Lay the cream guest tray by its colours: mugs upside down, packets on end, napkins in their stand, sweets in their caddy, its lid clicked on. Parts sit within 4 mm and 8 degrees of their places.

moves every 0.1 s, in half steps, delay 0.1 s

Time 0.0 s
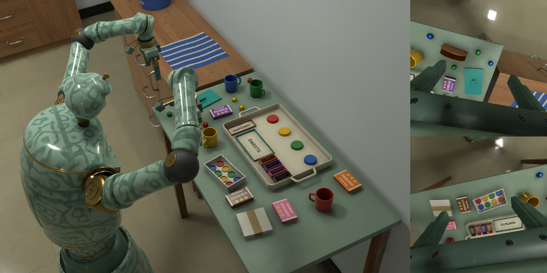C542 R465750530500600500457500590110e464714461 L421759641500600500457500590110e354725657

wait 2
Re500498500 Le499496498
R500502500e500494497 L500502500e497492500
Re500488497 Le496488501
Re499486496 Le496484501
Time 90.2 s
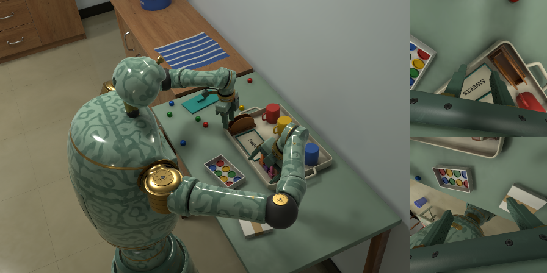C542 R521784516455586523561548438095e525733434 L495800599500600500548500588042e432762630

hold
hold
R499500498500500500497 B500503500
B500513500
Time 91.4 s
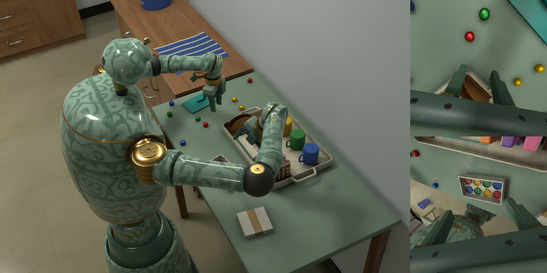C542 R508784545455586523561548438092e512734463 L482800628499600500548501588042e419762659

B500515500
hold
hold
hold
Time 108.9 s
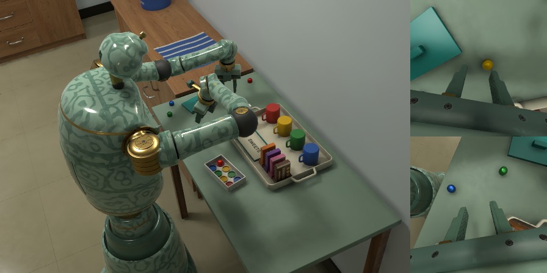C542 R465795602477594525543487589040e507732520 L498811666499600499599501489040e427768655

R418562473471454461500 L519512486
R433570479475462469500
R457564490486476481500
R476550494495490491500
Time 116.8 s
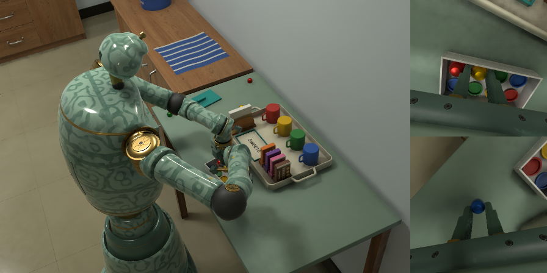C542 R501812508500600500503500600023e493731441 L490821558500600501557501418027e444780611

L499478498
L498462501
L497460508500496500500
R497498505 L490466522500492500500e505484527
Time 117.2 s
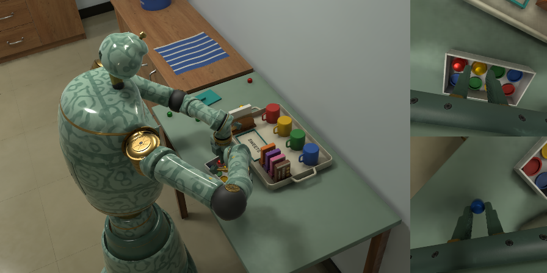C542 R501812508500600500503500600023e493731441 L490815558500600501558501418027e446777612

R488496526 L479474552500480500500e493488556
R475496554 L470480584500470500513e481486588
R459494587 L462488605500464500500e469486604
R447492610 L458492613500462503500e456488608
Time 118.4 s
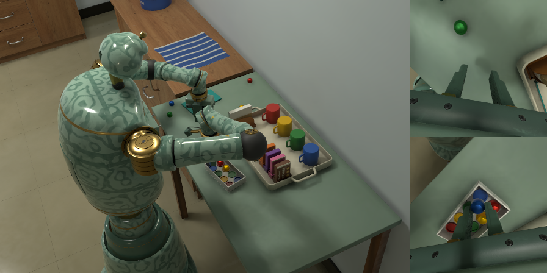C542 R478812557501600500503500600023e512735497 L466810620500600500596500473040e414770663

R500500500 L472514577501474502500
L482514553502484499500
L490510525
hold
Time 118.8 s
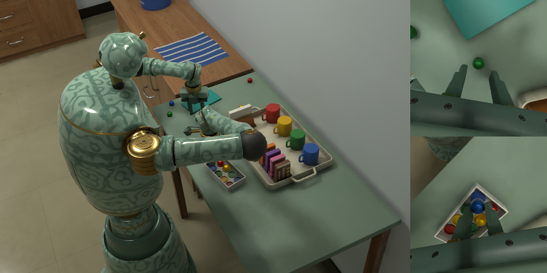C542 R478812558501600500503500600023e512735498 L461813635500600500599500489040e399769669

L499500498501500502500
hold
L500498500
R499502498 L500500500500500500497
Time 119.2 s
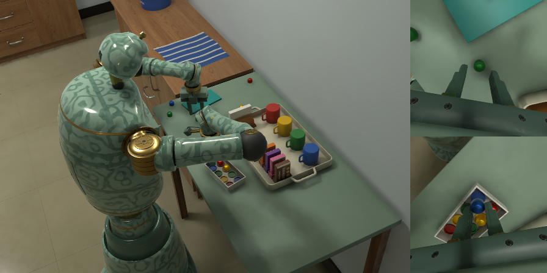C542 R478812558501600500503500600023e512735498 L461814635500600501599501489040e398769669

R503512497500504500500 L499508498500500500496
R505522496500506500500 L500518497
R503524497 L502524499
R500518500 L502526499500500500497
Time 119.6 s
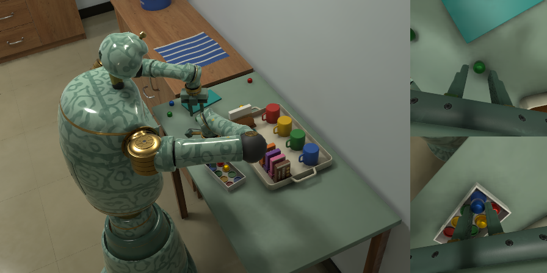C542 R479815557501600500506500600023e512737498 L461816635499600501599501489036e398770669

R497512503 L499524498
R498508504 L499518498500500500497
R497510503 L500512500
R497512500 L500508500499500498497
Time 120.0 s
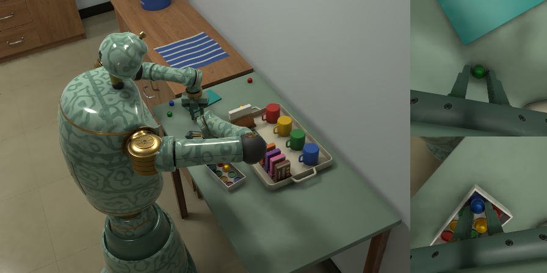C542 R479818558501600500506500600023e512739498 L461821635499600501599501489030e397773667

R499512498
R500510500 L499500498500500500497
hold
R500502500500500500510 L500500500500500500497
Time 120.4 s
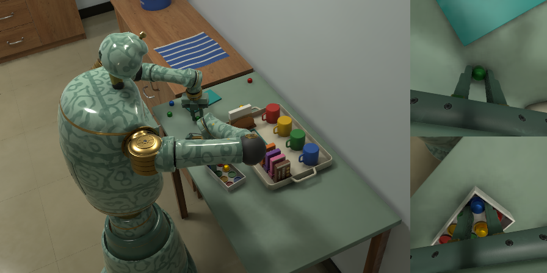C542 R479821558501600500506500600023e512741499 L461822635499600500599501489024e397773667

R499500498500500500504
hold
R500498497
hold
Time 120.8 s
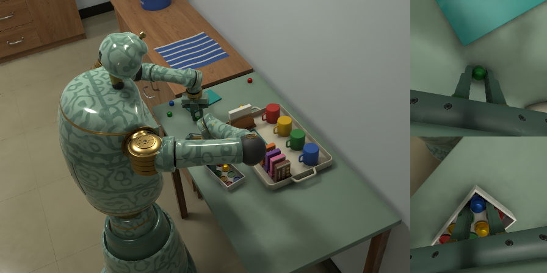C542 R479821558501600500506500600027e512741499 L461822635500600500599500489023e397773667

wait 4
R500498497
R502496496
R500490497
R502482499
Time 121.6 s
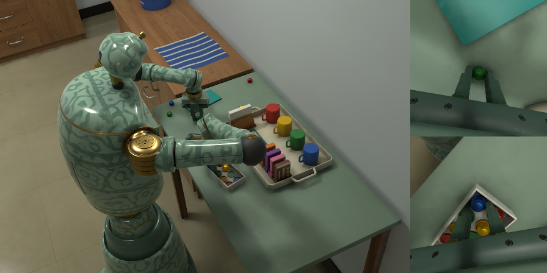C542 R479821557501600500506500600027e512741498 L461822635500600500599500489023e397773667

R503476497
R507474496 L499494498
R511468501500504500500 L499476498
R518462508500512500500 L502456490500504500500
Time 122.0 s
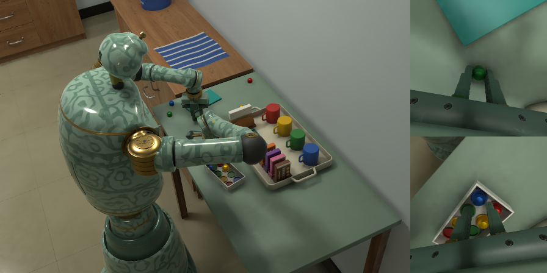C542 R480816557501600500506500600027e512737497 L461822635500600500599501489023e397773667

R541456523500528500500 L510444457500516500500
R567454534500544500513 L520442416500528500500e572488485
R586452544500550500500 L529454390500536500500e594494468
R593454549500550500500 L529468379500538500500e602496453
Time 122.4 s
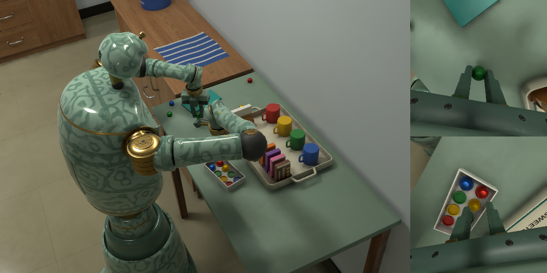C542 R489807561501600500525500597028e512733496 L463811626500600500598500478023e405769667

R596458552500550500500 L530478376500536500500e605498440
R597460553500550500500 L530486373500534500500e601502427
R599462552500550497500 L531494372500532500500e592504417
R600464554500550497500 L531498372500532500500e583506406
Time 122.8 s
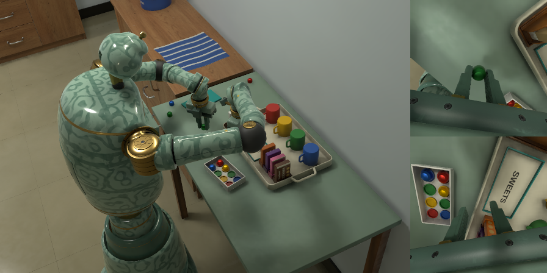C542 R510798572500600500559500580040e512729501 L470806599500600501588501453023e428769654

R596470552500552497500 L530502373499534498500e569512397
R589478550500552497500 L530508373497536500500e557518389
R570488537502540499500 L530514376497538500500e542524384
R546498526502526499500 L528522383499536498500e526528384
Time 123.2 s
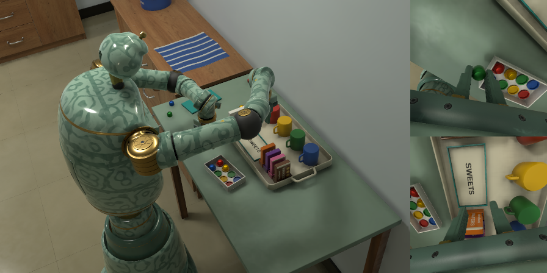C542 R530791583501600499585500552040e509728515 L477807572499600501573501432023e444770632

R523500511500512497500 L520526411499526498500e508528408
L511526443499516498500e498520443
L506518473e496510474
R498502501
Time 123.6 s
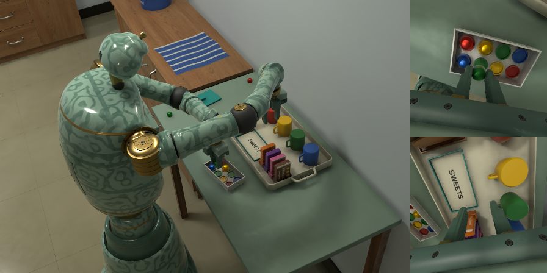C542 R537790586501600500591499541040e507728521 L482812552499600502558502419023e448774612

hold
hold
L497510503
L494520505
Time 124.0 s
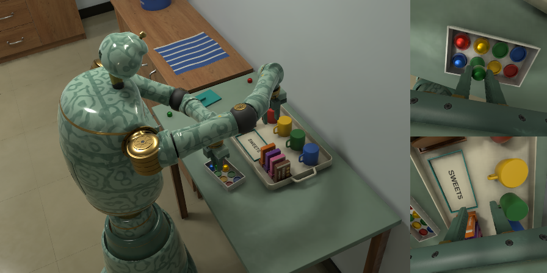C542 R537791587501600499591499542040e507729521 L482813551500600501558501418023e447775612

L495524504
L498524501
L500522500
L500518500
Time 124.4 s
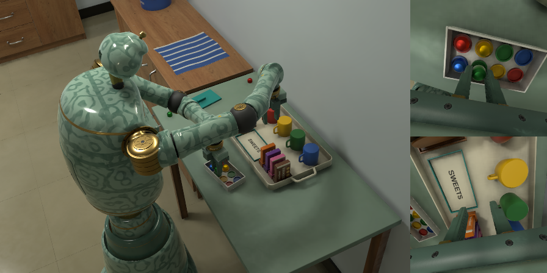C542 R537791587502600499591499542040e507729521 L481818552499600501558501418023e445778612

L500512500
L498508501
hold
L500500500502498499504
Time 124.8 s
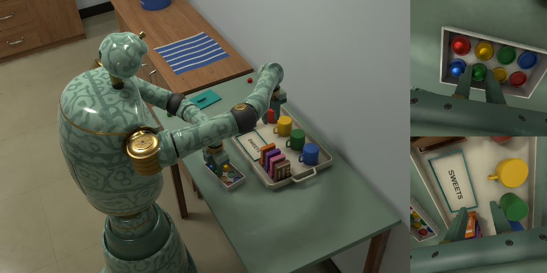C542 R537791586502600500591499542040e507729521 L482821552499600501558501418023e444780611

hold
L499500498500500500500
hold
hold
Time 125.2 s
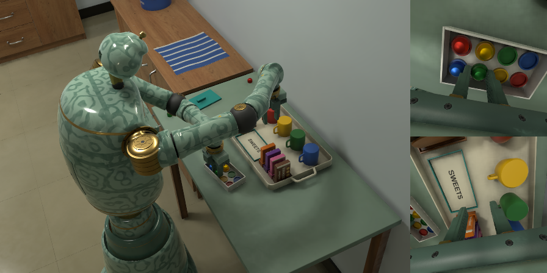C542 R537791587502600499591499542040e507729521 L482821552500600501558501419027e444780611

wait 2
L500498500
L500494500
L500478497
L497462497
L488458495
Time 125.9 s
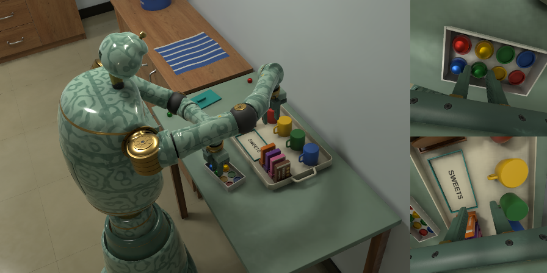C542 R537791587502600499591499542040e507729521 L482818552500600501558501419027e445779611

L475464490500500500513e514480507
L464476483e508488501
L460488482e506492500
L474496488e503496500
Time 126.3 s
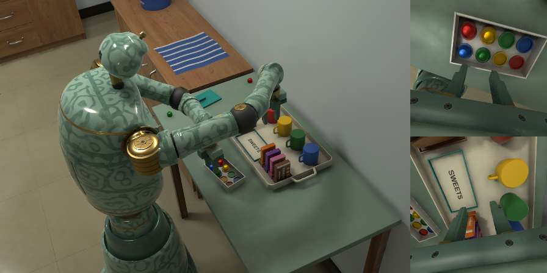C542 R537791587502600499591499542040e507729521 L476811549500600501558501419040e448774613

L489500496e502500499
hold
hold
hold
L499498498
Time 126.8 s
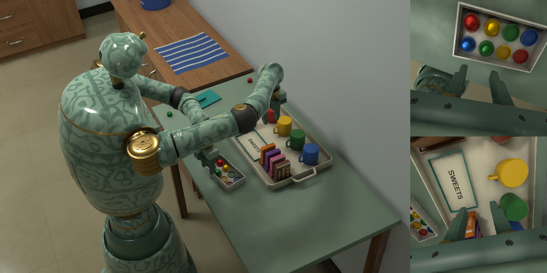C542 R537791586502600499591499542040e507729521 L474811548500600501558501419040e448774613

hold
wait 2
B500503500
B500511499
B501522499
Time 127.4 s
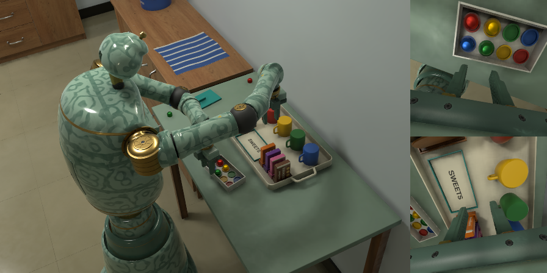C542 R537791587501600500591499542040e507729521 L474811549500600501558501419040e448774613

B501534499
B501544499
B501553498
B502558498
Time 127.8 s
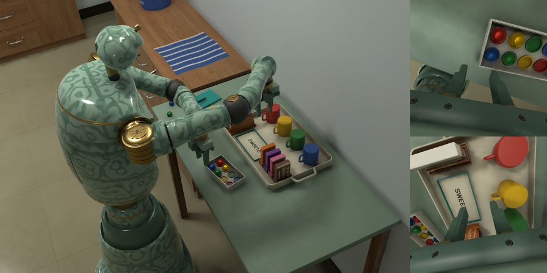C542 R530791601501600500591499541040e501729533 L467811563500600501558501418040e443774625

B502561498
B502561498
B502559498
B502554498
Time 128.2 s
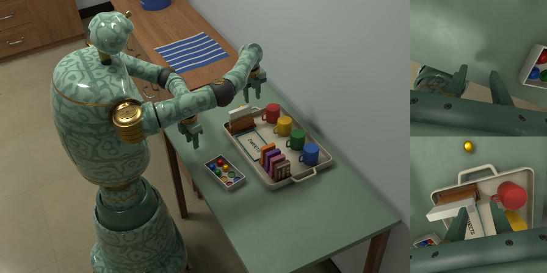C542 R520791625502600499591499541040e491729556 L457811587500600501557501418040e433774649

B501547498
B501539499
B501528499
B500517500
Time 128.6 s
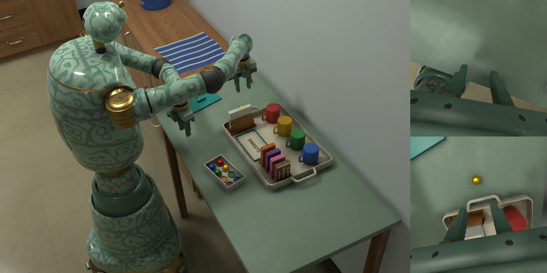C542 R513791642502600499591499540040e483729575 L449811605500600501557501418040e425774667

hold
hold
hold
hold
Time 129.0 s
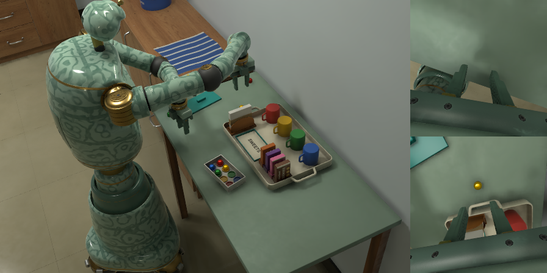C542 R512791644502600500591499540040e481729579 L448811606500600501557501418040e424774671

hold
hold
hold
R497522500
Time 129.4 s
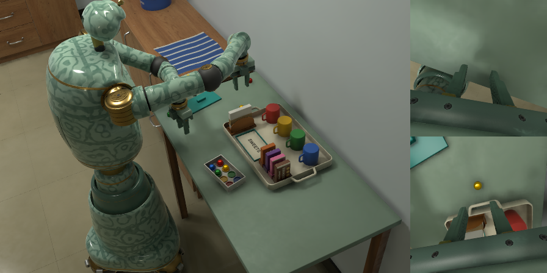C542 R512791644502600499591499540040e481729579 L448811607500600501557501418040e424774671

R497548503
R495576504
R494592502
R496580501
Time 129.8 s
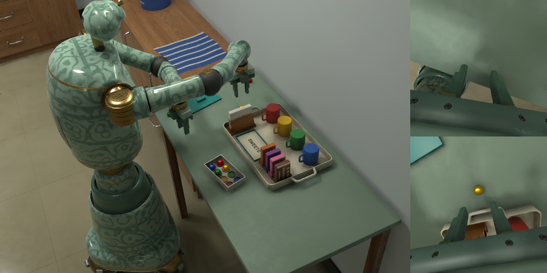C542 R511803644501600499591499541040e481734580 L448811607500600501557501418040e424774671

R498554501
R498524501502498499500
R497508500
hold
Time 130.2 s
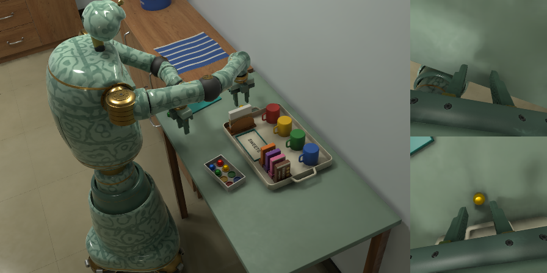C542 R511813645502600500591499541040e479742582 L448811607500600501557501418040e424774671

hold
R501508502500500500497
R500518503500500500496
R498524504
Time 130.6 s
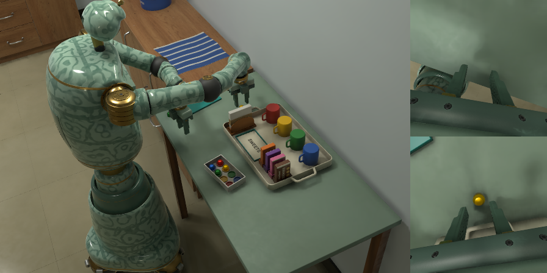C542 R511815645502600500591499541036e479742582 L448811607500600501557501418040e424774671

R500524503500500500497
R498524501
R500518500500500500497
R500512500
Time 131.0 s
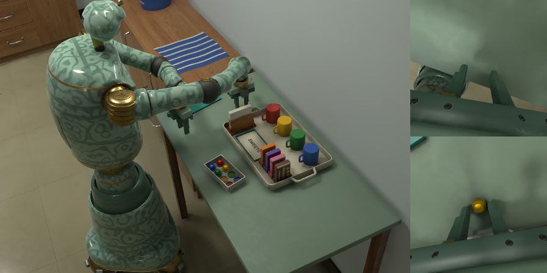C542 R511820645501600500591499542030e478746584 L448811607500600501557501418040e424774671

R500508500
hold
hold
R499498498500500500497
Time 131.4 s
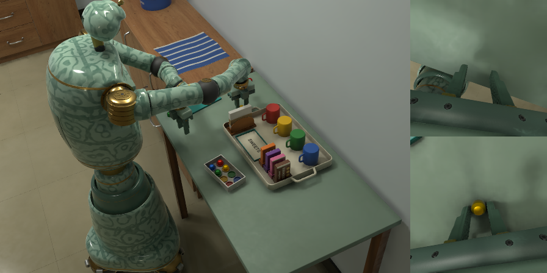C542 R511822645501600500591499542030e477747585 L448811607500600501557501418040e424774671

hold
R499498498500500500497
R498498501
R498498501500500500497
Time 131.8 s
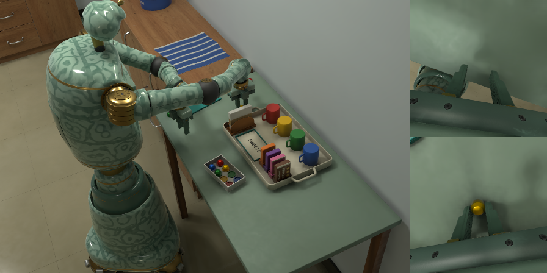C542 R511822645501600500591499542024e477747584 L448811607500600501557501418040e424774671

hold
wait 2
R499476498 L490500525500486500500
R499446496 L482498553500468500500
R497414484500494500500 L475498575500442500500
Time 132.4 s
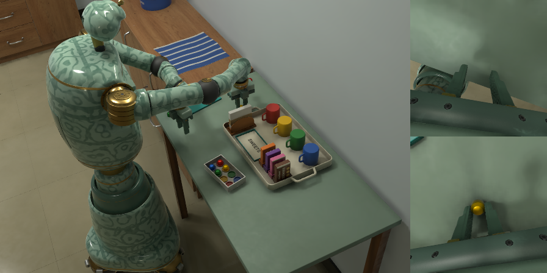C542 R511820645501600500591499542023e478746584 L448811608500600501560501420040e423774674

R491394468500488500500 L472498586500422500500e480482592
R487392442500476500500 L470498593500414500500e469482596
R483406419500466500500 L469498596501414502500e462478597
R477426401498460501500 L469498599500412503500e454476596
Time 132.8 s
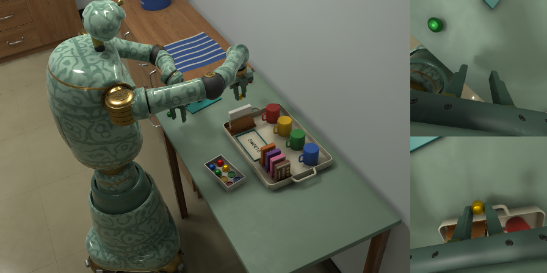C542 R510800639502600500587498550023e483732572 L442811626501600501592500460040e419770693

R474442388498458501500 L468498600500412503500e444476594
R473460381498458501500 L468500597501412502500e437476587
R472472373498458501500 L468502594500412500500e431476579
R470486372498460501500 L470504587500410500500e429478570
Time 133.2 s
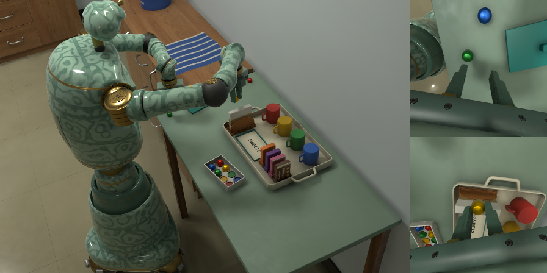C542 R504787616502600501568498573023e485722546 L436811647500600500597500524040e407766713

R470498372497460503500 L475508578501414502500e431482555
R470508372497460503500 L480512562501434502500
R472516373498462501500 L486514544501456502500
R471526376498462501500 L493508522500478500500
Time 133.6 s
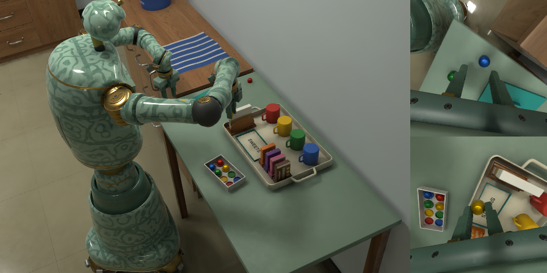C542 R498786589501600501543499590023e479721520 L430812664500600500567500575040e392762725

R471532376498460501500 L498502507
R473542381497458500500
R474554385497458500500
R474570395498460501500
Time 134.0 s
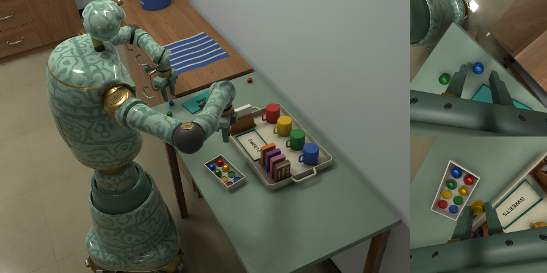C542 R492792563501600501515499599023e464726497 L429814667500600500559500581040e389762727

R478578411498466501500
R486572438497478500500
R491558465497490500500
R495532486
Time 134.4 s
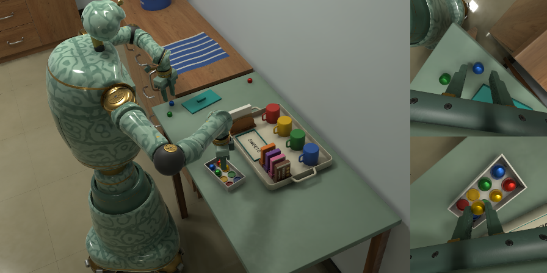C542 R487808545501600501491499600023e450733485 L429813667500600500559500581040e389762727

R499510496
hold
hold
R500512500 L502508499500500500497
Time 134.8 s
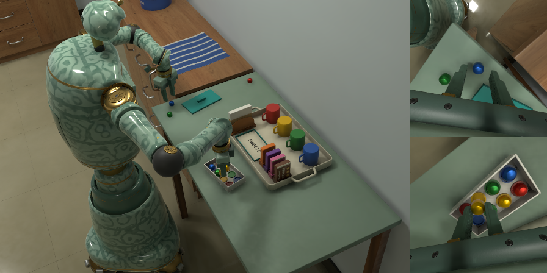C542 R487812543500600500489500599023e450734485 L429814667500600500559500581040e389762727

R503524500 L503518497500500500496
R503528500 L502526499500500500497
R500526500 L502528499
R499522498 L502524499500500500497
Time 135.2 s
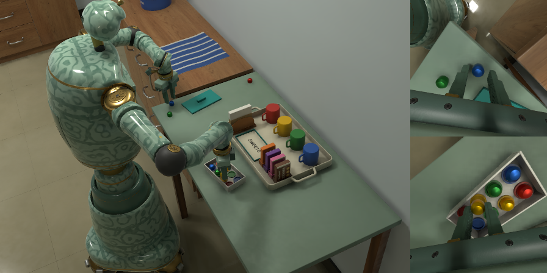C542 R487817543500600500490500599023e452734486 L430818667500600501559500581034e388764726

R499518498 L500520500
R500512500 L500512500500500500497
R500506500 L500508500
hold
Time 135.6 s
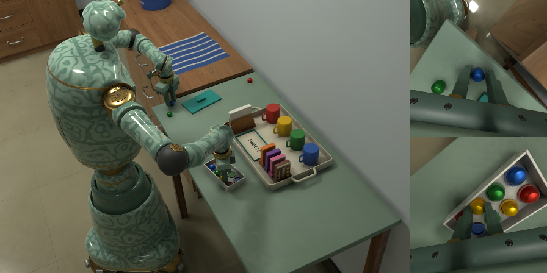C542 R488821543500600500490500599023e453735487 L430822667500600500559500581028e388767725

hold
hold
L497500500500500500497
L497500500500500500496
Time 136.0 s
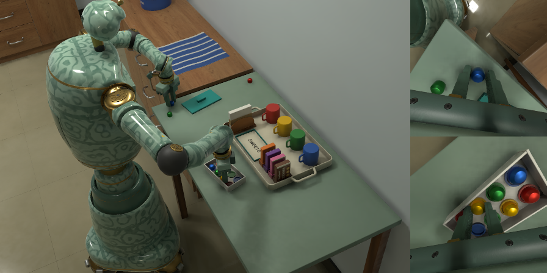C542 R487821543500600500490500599023e453735487 L430822667500600500559500581025e387767725

L500498500500500500497
L500498500
hold
hold
R498500501500500500504
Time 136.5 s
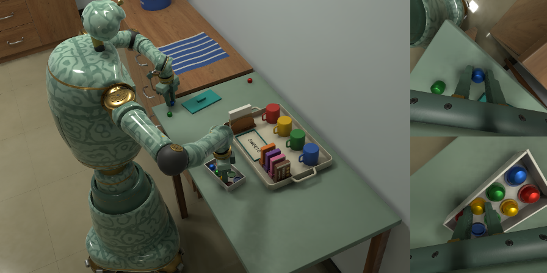C542 R487821543500600500490500599023e453735487 L430822667500600501559500581023e387767725

hold
hold
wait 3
R502480499 L503478497500498500500
R500462500 L512458495500494500500
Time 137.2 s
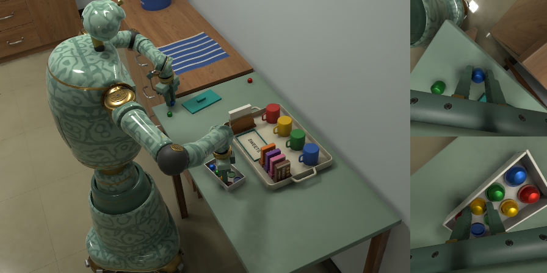C542 R487821543500600500490500599027e453735487 L430822667500600501559500581023e387767725

R495458510 L541444483500478500500
R485466526500502500500 L573440471500462500500
R469476556500504500500 L596440464500456500500
R453482586500506500513 L602442462500454500500e588458449
